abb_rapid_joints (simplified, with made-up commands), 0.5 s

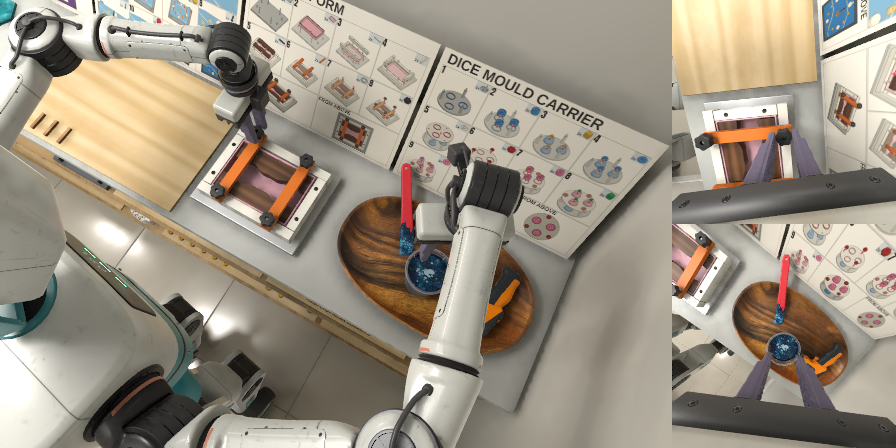R joints 129 47 -126 77 -64 91 -17, 515 -363 212, 0 0 -100, 63 -78 0, 45. L joints 94 22 -92 79 94 -90 159, 527 99 95, 1 0 -100, 98 22 0, 29. Torso joints 383. Base. Camera 238 -361 962, 25 21 -94, 64 -77 0
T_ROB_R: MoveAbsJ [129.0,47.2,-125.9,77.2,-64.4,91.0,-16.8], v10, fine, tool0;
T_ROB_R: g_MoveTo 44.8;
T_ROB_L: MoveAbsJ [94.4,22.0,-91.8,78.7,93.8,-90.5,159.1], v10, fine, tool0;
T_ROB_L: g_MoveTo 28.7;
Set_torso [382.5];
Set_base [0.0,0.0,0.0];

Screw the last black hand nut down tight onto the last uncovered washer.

T_ROB_R: MoveAbsJ [129.1,47.2,-125.9,77.2,-64.4,91.1,-16.8], v10, fine, tool0;
T_ROB_L: MoveAbsJ [94.1,22.0,-92.9,78.8,93.8,-89.2,159.1], v30, fine, tool0;
T_ROB_L: g_MoveTo 0.0;
Set_torso [381.3];
